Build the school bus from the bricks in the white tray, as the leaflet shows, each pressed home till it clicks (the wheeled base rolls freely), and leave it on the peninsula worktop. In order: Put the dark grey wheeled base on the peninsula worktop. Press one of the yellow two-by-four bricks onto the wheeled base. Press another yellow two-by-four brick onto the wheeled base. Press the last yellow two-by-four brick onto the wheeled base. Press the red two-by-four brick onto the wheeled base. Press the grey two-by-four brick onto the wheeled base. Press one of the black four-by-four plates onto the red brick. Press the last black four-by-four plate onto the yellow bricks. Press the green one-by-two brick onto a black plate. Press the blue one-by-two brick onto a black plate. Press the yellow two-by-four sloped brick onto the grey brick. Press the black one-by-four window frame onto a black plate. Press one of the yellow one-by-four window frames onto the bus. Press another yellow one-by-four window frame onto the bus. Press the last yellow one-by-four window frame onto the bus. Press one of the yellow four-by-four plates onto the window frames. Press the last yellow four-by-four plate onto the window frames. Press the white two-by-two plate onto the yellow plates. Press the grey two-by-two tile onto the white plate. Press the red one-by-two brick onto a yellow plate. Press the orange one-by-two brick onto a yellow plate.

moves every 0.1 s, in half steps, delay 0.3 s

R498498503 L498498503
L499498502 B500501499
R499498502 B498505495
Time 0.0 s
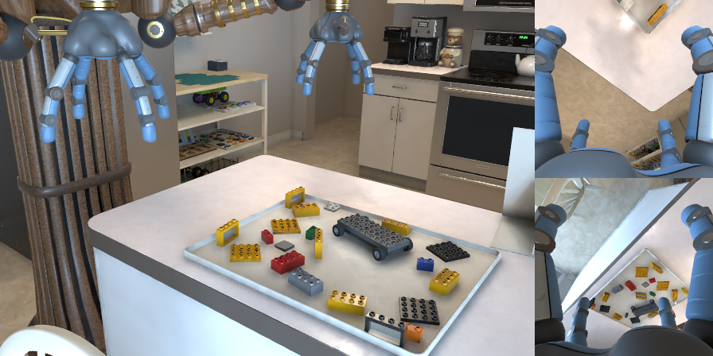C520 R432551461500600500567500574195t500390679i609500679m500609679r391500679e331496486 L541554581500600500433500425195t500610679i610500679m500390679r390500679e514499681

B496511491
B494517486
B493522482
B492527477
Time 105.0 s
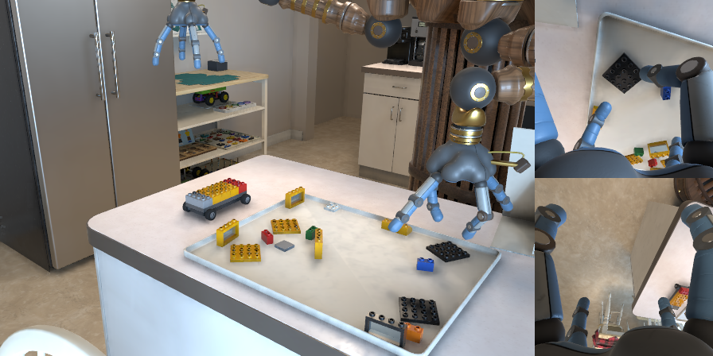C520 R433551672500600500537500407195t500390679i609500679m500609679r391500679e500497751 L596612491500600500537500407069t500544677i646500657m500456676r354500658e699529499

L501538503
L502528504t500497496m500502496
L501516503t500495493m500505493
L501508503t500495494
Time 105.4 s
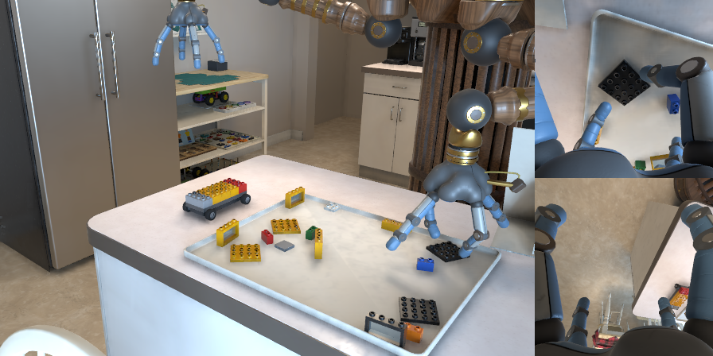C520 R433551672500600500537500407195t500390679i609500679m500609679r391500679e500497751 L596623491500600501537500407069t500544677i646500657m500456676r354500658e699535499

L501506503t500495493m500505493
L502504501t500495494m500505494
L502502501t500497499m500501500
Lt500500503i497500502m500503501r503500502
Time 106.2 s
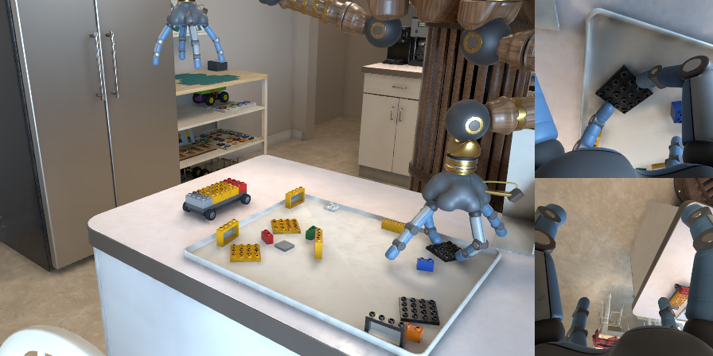C520 R433551672500600500537500407195t500390679i609500679m500609679r391500679e500497751 L596627491500600500537500407054t500537668i644500659m500463667r356500659e698539499

Li492500506r508500505
L502498501t500497497i492500505m500506496r508500505
L502496501i494500504r507500505
Li495500503r505500503
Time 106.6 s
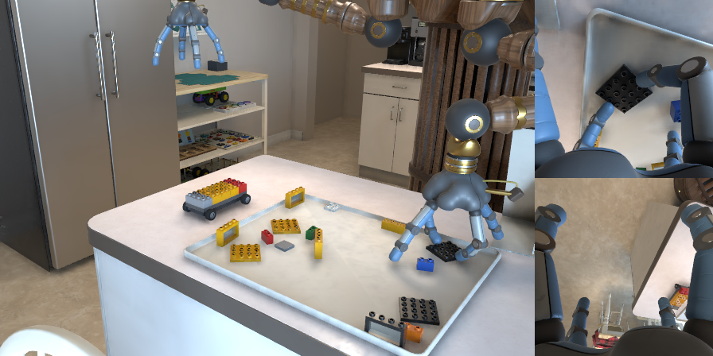C520 R433551672500600500537500407195t500390679i609500679m500609679r391500679e500497751 L596627491500600500537500407054t500536669i635500667m500463668r366500667e698538499

L502494504t500496498i494500503r505500503
L502494504t500496497i494500503m500505497r506500503
Lt500495497i493500503r507500503
Li493500503r506500503
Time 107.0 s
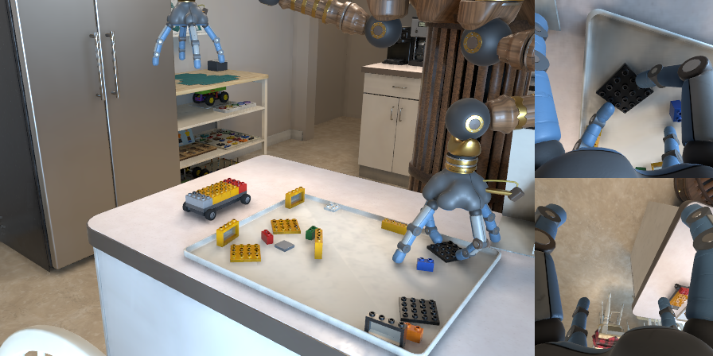C520 R433551672500600500537500407195t500390679i609500679m500609679r391500679e500497751 L596626491500600500537500407052t500537668i627500672m500465667r375500672e698538499

hold
Li497500502r503500501
L501496503e495494497
L501490503e493490496
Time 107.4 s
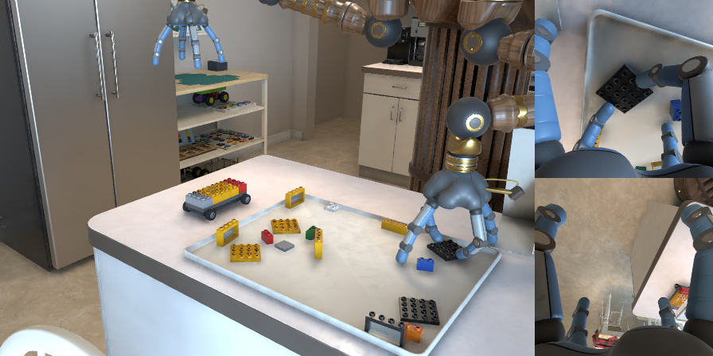C520 R433551672500600500537500407195t500390679i609500679m500609679r391500679e500497751 L596626491500600500537500407052t500536667i619500675m500464667r381500675e699538500

L502482501e499488497
L501480503
L501476503
L501460503
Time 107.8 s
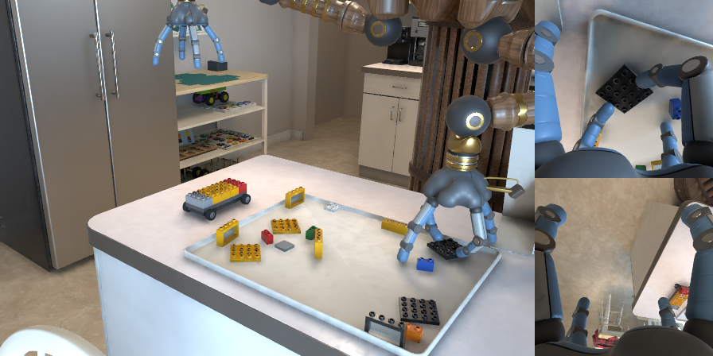C520 R433551672500600500537500407195t500390679i609500679m500609679r391500679e500496751 L596625491500600500537500407053t500536667i617500677m500464667r384500676e699537499

L498440503
L482430512500504500500
L459430526500510500500e459462476
L433456540500516500500e432470465
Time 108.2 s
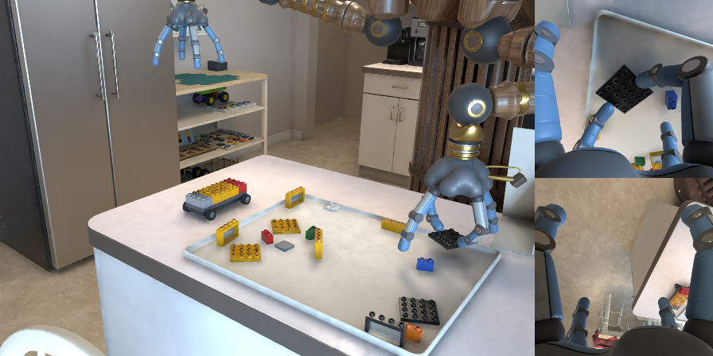C520 R433551672500600500537500407195t500390679i609500679m500609679r391500679e500496751 L596617491500600500537500407053t500536667i616500677m500464667r384500676e699534499

L413486553498522499500
L405500558498524499500
L405500558500524500500
L408500557499524502500
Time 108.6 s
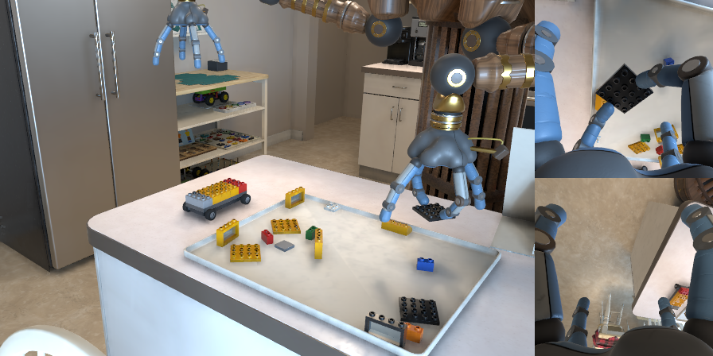C520 R433551672500600500537500407195t500390679i609500679m500609679r391500679e500496751 L585606497500600500528500404053t500536667i616500677m500464667r384500676e691526495

L408498557499524502500e385502475
L406498556499524502500e381500482
L406500556499522502500e381504489
L406500556499522502500e381506496
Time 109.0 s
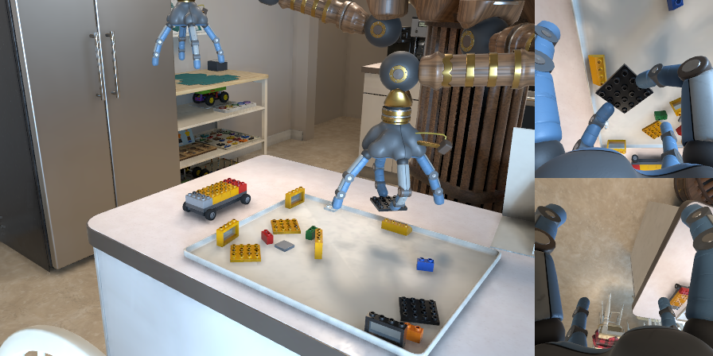C520 R433551672500600500537500407195t500390679i609500679m500609679r391500679e500496751 L563607509501600498510498401053t500536667i616500677m500464667r384500676e668527487

L408498557499524502500e384508503
L408498557499524502500e385504509
L408500557499524502500e385502516
L406500556499524502500
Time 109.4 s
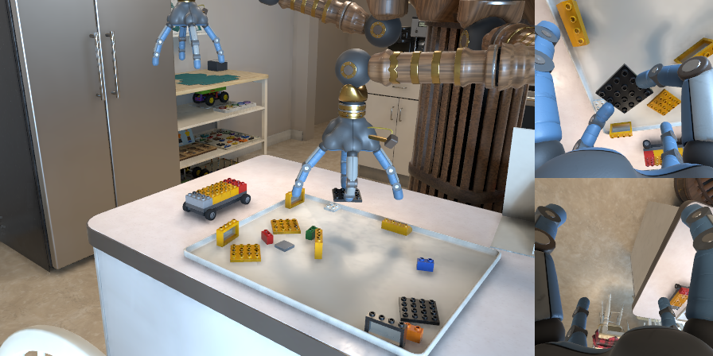C520 R433551672500600500537500407195t500390679i609500679m500609679r391500679e500496751 L545607520501600498495498400053t500536667i616500677m500464667r384500676e642527485

L406498556499522502500
L407498554499522502500
L409500555499524502500e399504537
L409500555499524502500e397500545
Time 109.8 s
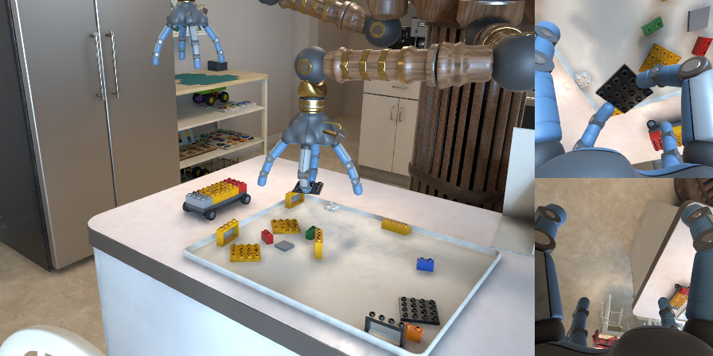C520 R433551672500600500537500407195t500390679i609500679m500609679r391500679e500496751 L521607534500600497474497404053t500536667i616500677m500464667r384500676e617528488

L409500555498524503500e401502550
L407500554499524504500e406506553
L409498553499522504500
L415502550498522503500
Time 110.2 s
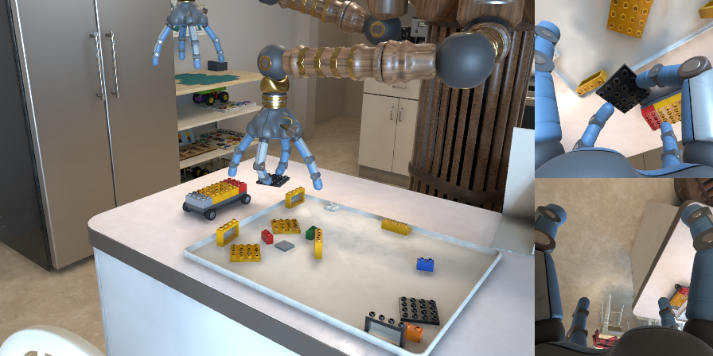C520 R433551672500600500537500407195t500390679i609500679m500609679r391500679e500496751 L500607546500600496457497410053t500536667i616500677m500464667r384500676e594528497

L424506544498520503500
L448516528499512502500
L474524514501506503500e471516526
L493516503e488510511
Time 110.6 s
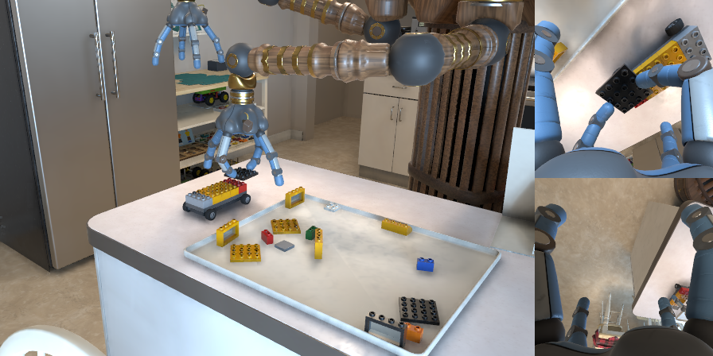C520 R433551672500600500537500407195t500390679i609500679m500609679r391500679e500496751 L480608558499600496442496419053t500536667i616500677m500464667r384500676e574529509

Le495504504
L505500496499500502500
hold
hold
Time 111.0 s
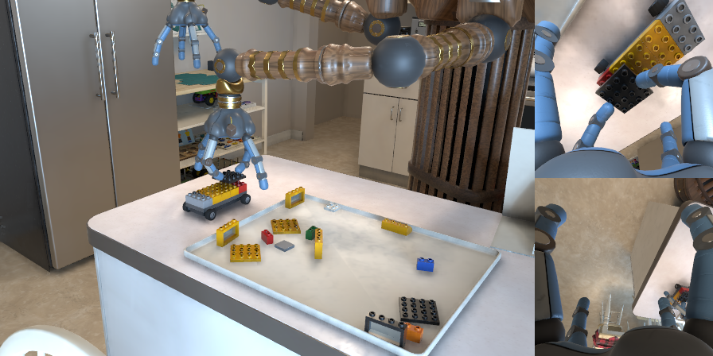C520 R433551672500600500537500407195t500390679i609500679m500609679r391500679e500495752 L474612562498600496438496422053t500536667i616500677m500464667r384500676e567531515

hold
hold
hold
L505500496
hold
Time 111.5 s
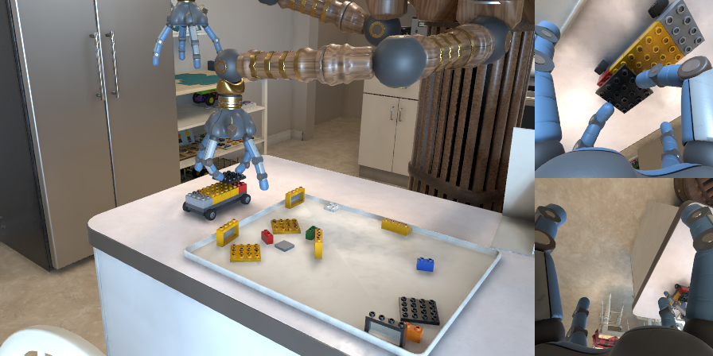C520 R433551672500600500537500407195t500390679i609500679m500609679r391500679e500496752 L474612561498600496438495422053t500536667i616500677m500464667r384500676e567531515

hold
L503498499
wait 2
L504504498503500499500
L503508495506502499500
L503508495
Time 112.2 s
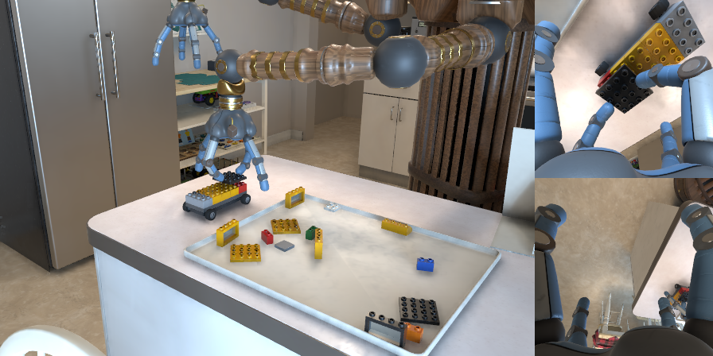C520 R433551672500600500537500407195t500390679i609500679m500609679r391500679e500496752 L474612561498600496438495422053t500536667i616500677m500464667r384500676e568531514

L503504499
L503502499
hold
L503500499
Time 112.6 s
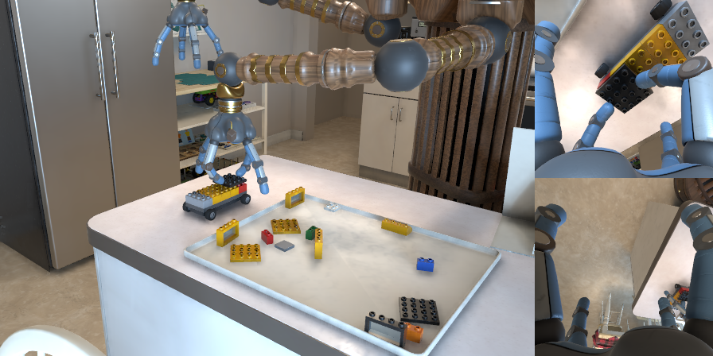C520 R433551672500600500537500407195t500390679i609500679m500609679r391500679e500496752 L474614560498600498437497422052t500536667i616500677m500464667r384500676e568533514

L503502499
hold
hold
hold
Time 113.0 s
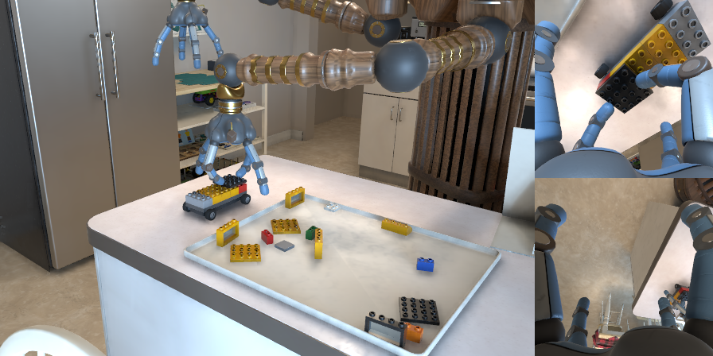C520 R433551672500600500537500407195t500390679i609500679m500609679r391500679e500496752 L474614560498600498437497422052t500536667i616500677m500464667r384500676e568533514

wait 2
L503504499t500489494i504500498m499513494r495500498
L503506499t500482488i506500497m499524486r494500497
L503504499t500477484i503500498m500531480r497500499
L503502499t500482489i499500500m500524486r500500501
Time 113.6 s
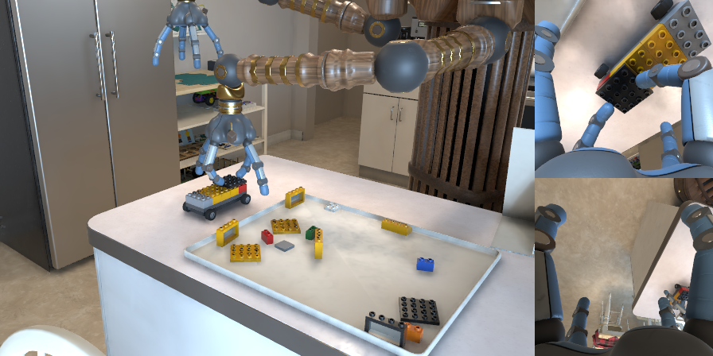C520 R433551672500600500537500407195t500390679i609500679m500609679r391500679e500496752 L474614560498600498437497422053t500536667i616500677m500464667r384500676e568533514

L503500499t500494497i498500501m500509496r502500501
L503498499t500501501m500500501
L503496499t500501501m500499502
L503492499t500503504m500497504
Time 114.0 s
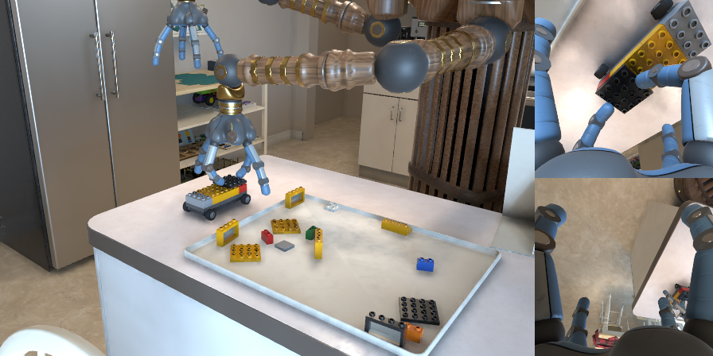C520 R433551672500600500537500407195t500390679i609500679m500609679r391500679e500496751 L474614560498600498437497422052t500536667i620500675m500464666r379500675e568534514

L503490499t500504504m500496504
L503488499t500499501i527500482m500502496r472500482
L501488498501500498500t500489492m500509492
L502490497505500496500t500486492m500512494
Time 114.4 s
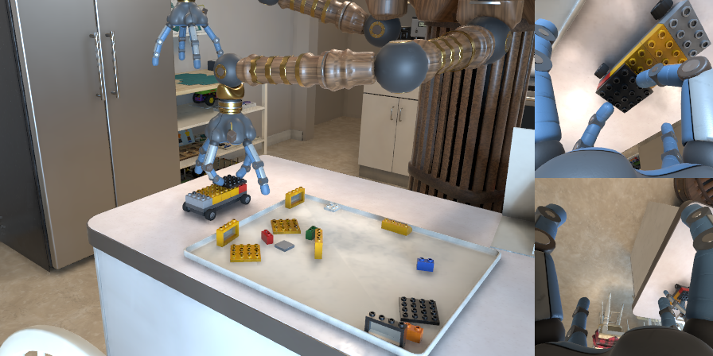C520 R433551672500600500537500407195t500390679i609500679m500609679r391500679e500496752 L474614560498600498437497422055t500538669i619500676m500463669r382500675e568533514

L502496497t500491494m500511497
L504502498t500497498m500511499
L503502499m500511500
L503502499t500499500m500505500
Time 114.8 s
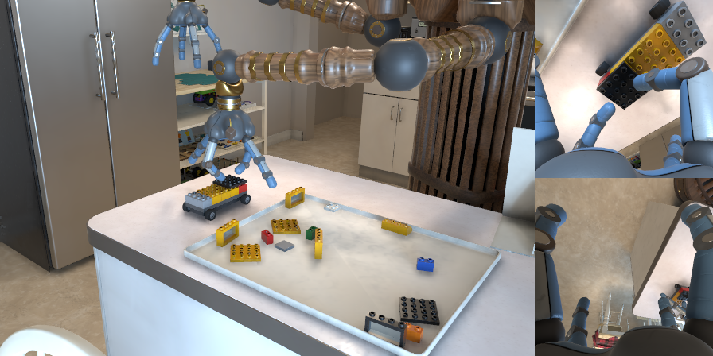C520 R433551672500600500537500407195t500390679i609500679m500609679r391500679e500496752 L474612560500600500437499422041t500529665i644500659m500469664r355500659e568533514

L503506499t500498500m500505499
L503512499t500496500
L503516499t500495500m500502500
L504516501t500495500e494504506
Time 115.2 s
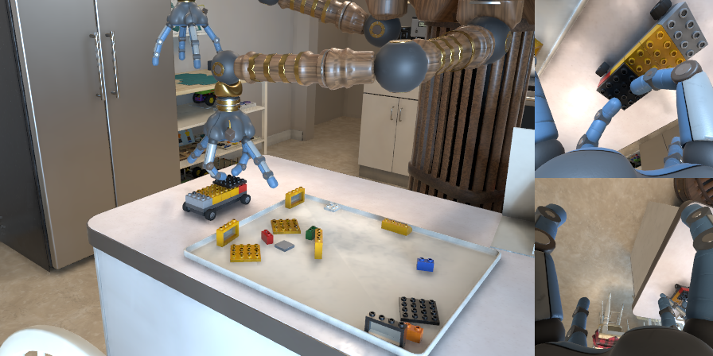C520 R433551672500600500537500407195t500390679i609500679m500609679r391500679e500496752 L474612560500600500437500422026t500526663i645500658m500480663r354500658e568533514

L504518501t500496501e493508507
L503522499t500497502e492518509
L503528499t500500501i499500501m500502500r501500500e493516507
L503534499t500496498i494500505m500510495r504500503e493518507
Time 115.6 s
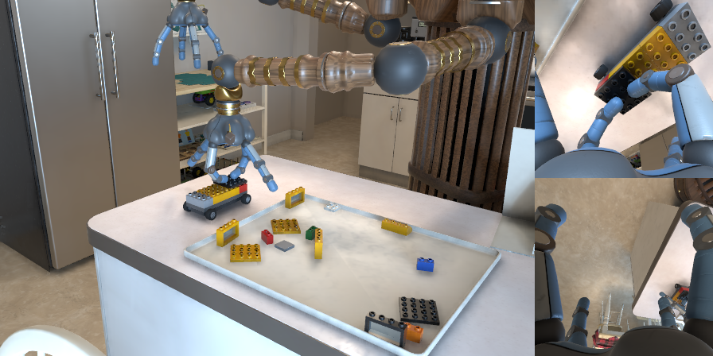C520 R433551672500600500537500407195t500390679i609500679m500609679r391500679e500496752 L474615560500600500437500422015t500519661i645500658m500485661r354500658e568534514

L503538499t500494496i492500506m500514492r507500506e496524507
L503540499t500497500i492500506m500509495r508500506
L504540498t500500502i492500506m500503499r508500506
L506544499t500501504i492500505m500501501r508500506
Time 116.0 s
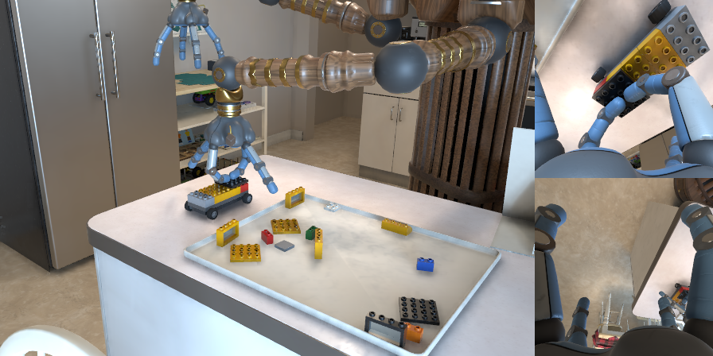C520 R433551672500600500537500407195t500390679i609500679m500609679r391500679e500496751 L474616560499600500437499422002t500512656i644500659m500491656r356500659e568535515

L506542499i492500505m500501503r508500505
L506538499i492500505m500502502r508500505
L506524499t500500504i492500505m500503501r508500505
L506506499t500501505i492500505m500499503r508500505
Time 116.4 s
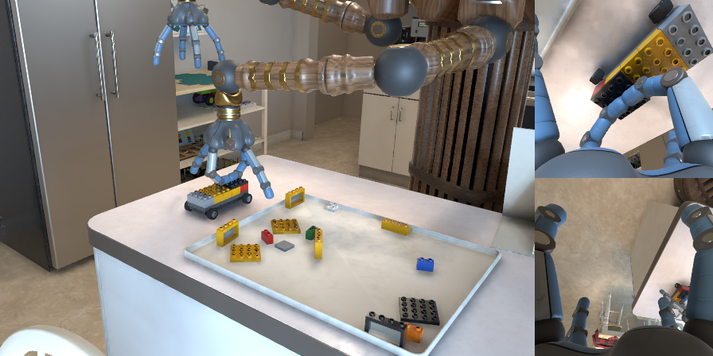C520 R434551673500600500537500407195t500390679i609500679m500609679r391500679e500496751 L474618560499600500437500422000t500510653i633500667m500495652r365500667e568536515

L504494498t500503506i491500504m500496504r509500505
L506486499t500504506i492500504m500494505
L506480502t500505505m500494504r505500502
L506478502t500508506i523500486m500490506r480500487
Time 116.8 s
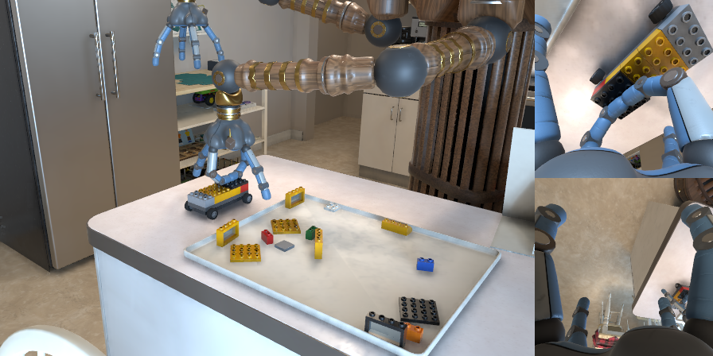C520 R433551672500600500537500407195t500390679i609500679m500609679r391500679e500496751 L474617560500600500437500422000t500510654i623500673m500495654r376500673e568536515

L504486501t500505504i523500486m500492505r479500487
Lt500502502i520500487r483500489
Li512500491r488500491
Lr491500493
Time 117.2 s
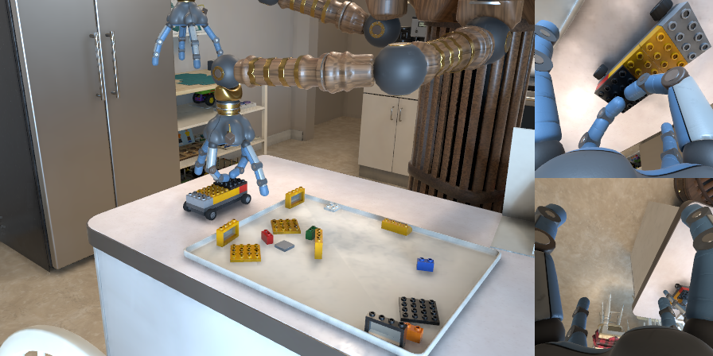C520 R433551672500600500537500407195t500390679i609500679m500609679r391500679e500496752 L474615560500600500437500422006t500515660i617500676m500489658r382500676e568535514

L503494499
L503474499e495486504
L509456494t500503500m500497500e498472499
L527460465500496500500t500508500m500491500e523480479
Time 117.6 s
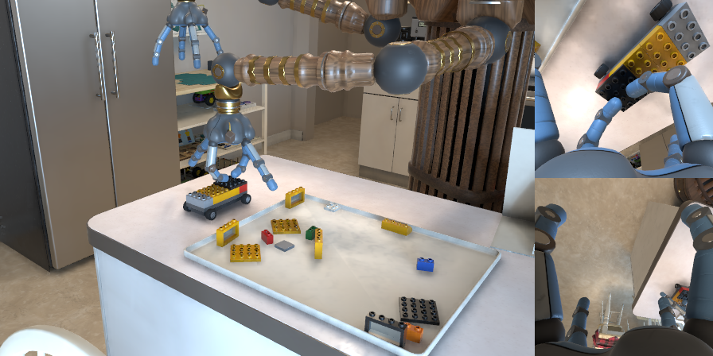C520 R433551672500600500537500407195t500390679i609500679m500609679r391500679e500496752 L474614560500600500437500422017t500518663i645500658m500482663r355500659e568534514

L550474435500492500500t500513500m500486500e548490460
L562486416500490500500t500514503m500483506e566496450
L567498412500490500500t500515511m500482513e567504453
L566500414500490500500t500512512m500488512e573502454
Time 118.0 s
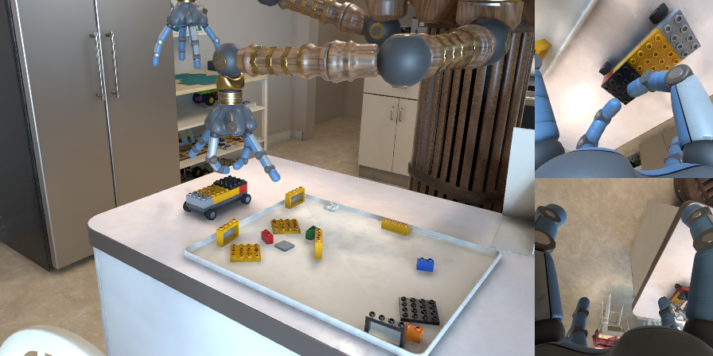C520 R433551672500600500537500407195t500390679i609500679m500609679r391500679e500496751 L475608559500600500437500422020t500520663i646500658m500480663r354500657e571530512

L566502417501490498500m500493507e568506461
L565500416501490498500m500498503e572502463
L565500416500490500500t500502501e571500468
L566500414500490500500t500501500e569502471
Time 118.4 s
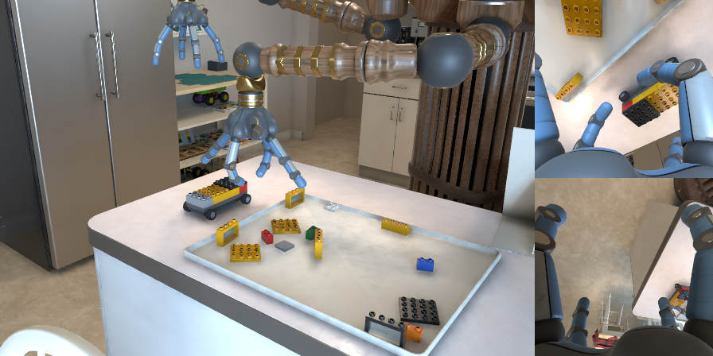C520 R433551672500600500537500407195t500390679i609500679m500609679r391500679e500496751 L488605541499600499443499418059t500539671i646500658m500460672r354500657e588529500

Re494504491 L565498416500492500500e566500476
L566502417499490497500e564502479
L566500417499490497500e563502484
L566500417500490500500e565504485
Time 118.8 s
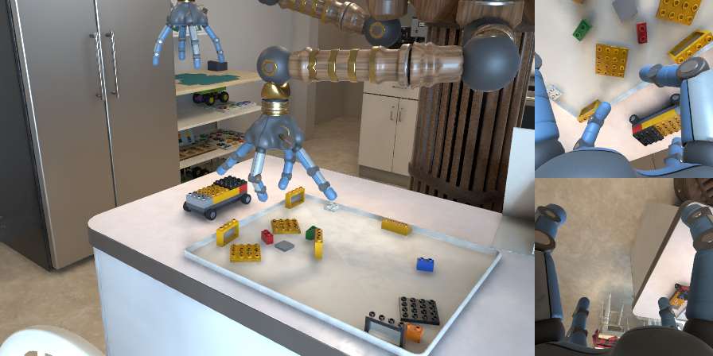C520 R433551672500600500537500407195t500390679i609500679m500609679r391500679e500496751 L504606519499600500451500413069t500544676i646500658m500456677r354500657e606528491

L565498416500490500500e565502488
L566500417498490499500e556502491
L563498417498490499500e552498493
L563500417498490499500e553500496
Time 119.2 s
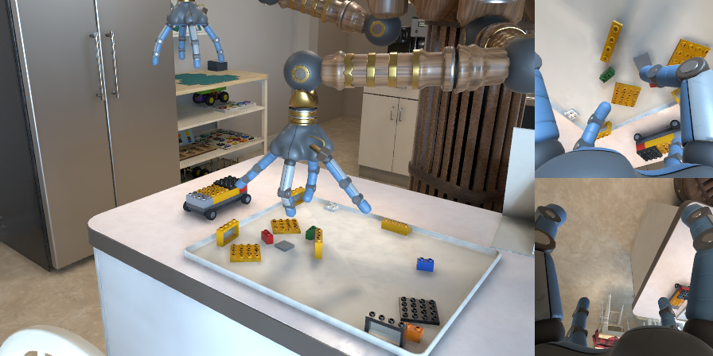C520 R433550672500600500537500407195t500390679i609500679m500609679r391500679e500496752 L518606500499600500457500410069t500544676i646500658m500456677r354500657e622528487

L565500416500490500500e550502497
L566500417500490500500
L566500417498490499500
L563496417498490499500e533498500
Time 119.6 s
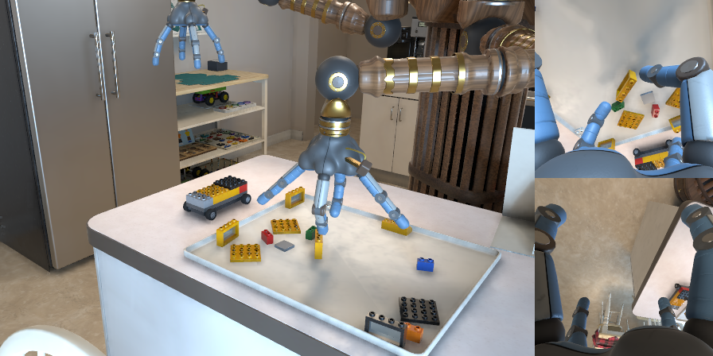C520 R433551672500600500537500407195t500390679i609500679m500609679r391500679e500496751 L532606481500600500464500407069t500544676i646500658m500456677r354500657e637528485

Re494504494 L565500418500490500500e532498502
L565500418500490500500e528500501
L564500420498490499500
L560500422498492499500
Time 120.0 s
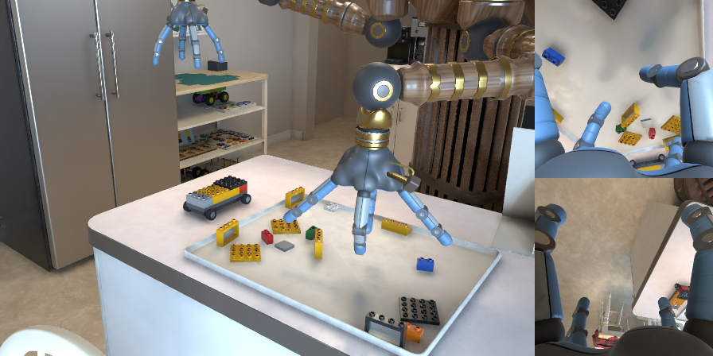C520 R433551672500600500537500407195t500390679i609500679m500609679r391500679e500497751 L546606462500600500471500404069t500544676i646500658m500456677r354500657e649529485

L556504429497492501500
L538518453497494501500e504508501
L520524477
L509516494
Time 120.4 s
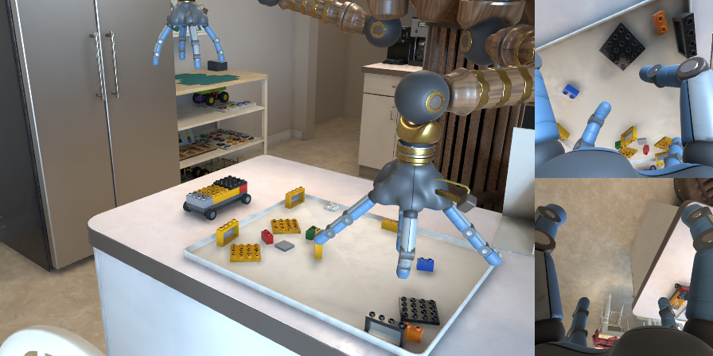C520 R433551672500600500537500407195t500390679i609500679m500609679r391500679e500497751 L560607444500600501478501402069t500544676i646500658m500456677r354500657e656529485

hold
hold
hold
hold
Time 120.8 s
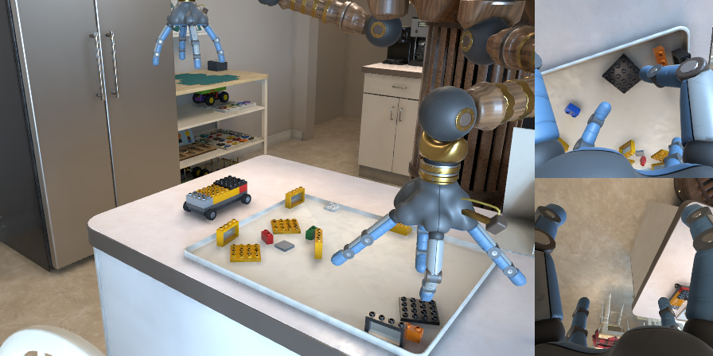C520 R433551672500600500537500407195t500390679i609500679m500609679r391500679e500497751 L566612436500600500481500402069t500544676i646500658m500456677r354500657e658531486

L501498503
L499498504
L497496508
L498496506
hold
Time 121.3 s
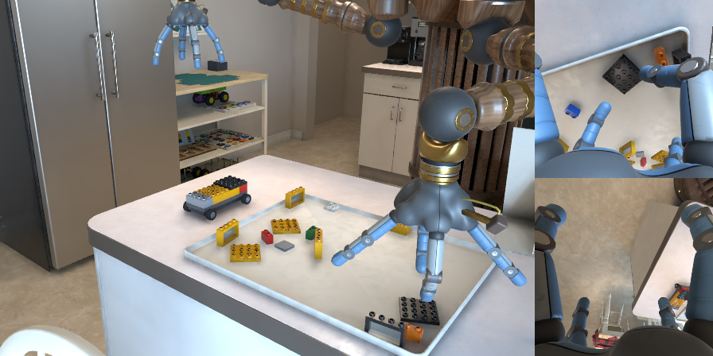C520 R433551672500600500537500407195t500390679i609500679m500609679r391500679e500497751 L566612436500600500481500402069t500544676i646500658m500456677r354500657e658531486

hold
L501520503
L501540503
L501550503
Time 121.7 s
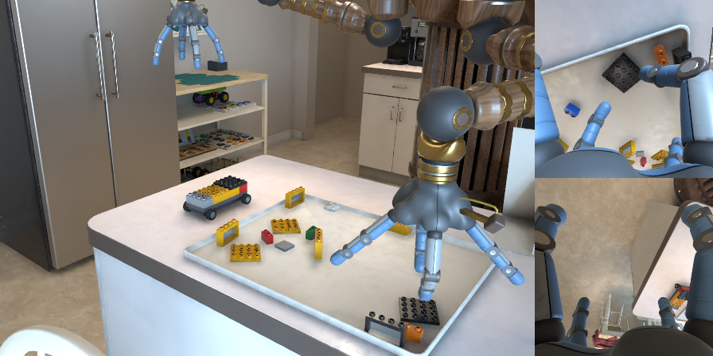C520 R433551672500600500537500407195t500390679i609500679m500609679r391500679e500497751 L565611437500600500481500402069t500544676i646500658m500456677r354500657e658531486

L503546502e490522501
L502538504
L501524503t500497496m500503496
L502516504t500495493m500505493
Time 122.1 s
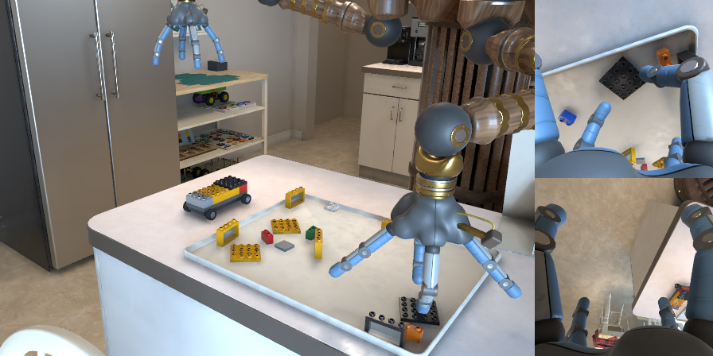C520 R433551672500600500537500407195t500390679i609500679m500609679r391500679e500497751 L565617437500600500481500402069t500544676i646500658m500456677r354500657e657536486

L502508504t500495494
L501506503t500495493m500504493
L501504503t500495494m500505494
L501502503t500497498m500501500
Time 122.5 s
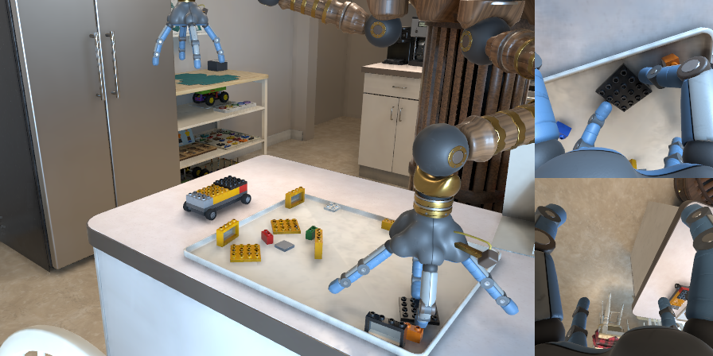C520 R433551672500600500537500407195t500390679i609500679m500609679r391500679e500497751 L565626437500600500481500402062t500541672i646500658m500459673r354500657e657539486

Lt500500503i498500501m500503501r502500502
Lt500499503i495500505m500505500r506500505
L501498503i492500506r508500507
Li492500506r508500506
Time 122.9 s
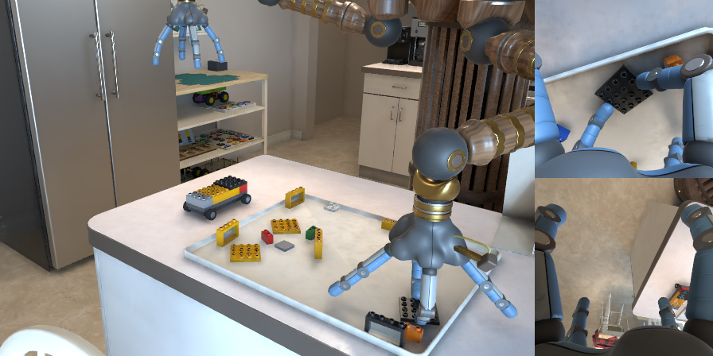C520 R433551672500600500537500407195t500390679i609500679m500609679r391500679e500497751 L565627437500600500481500402054t500536666i646500658m500463667r354500657e657540486

L502500501i492500506r507500505
L502498501i492500505r505500504
L501496503t500498499i492500505m500504499r507500505
Lt500497497i492500505m500505497r505500504
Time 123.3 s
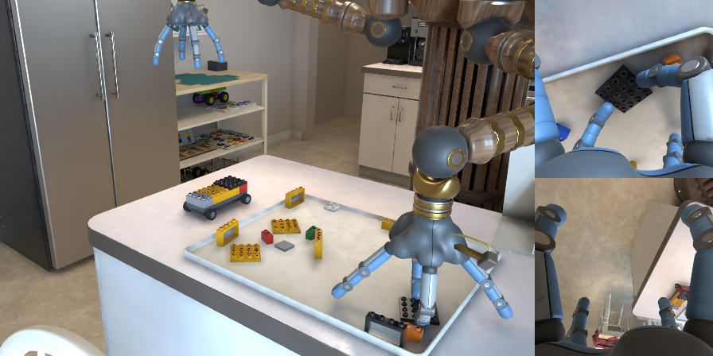C520 R433551672500600500537500407195t500390679i609500679m500609679r391500679e500497751 L565627437500600500481500402053t500536669i639500663m500464668r360500663e657540486

L502494501m500506496r501500501
Li494500504m500506496r501500500
L502494504t500496498i493500504r501500500
Li493500503r502500501
